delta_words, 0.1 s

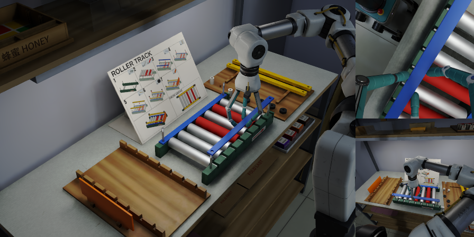R 222 860 1098, 0 100 0, -77 0 64, 37, tips 0 -17 200, 25 15 199, -25 15 199. Base. Camera 1815, -1 61 79, 100 1 0

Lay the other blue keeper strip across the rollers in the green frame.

R down 3 away 2 close 15t500505498i498497499m502496499 B500500500
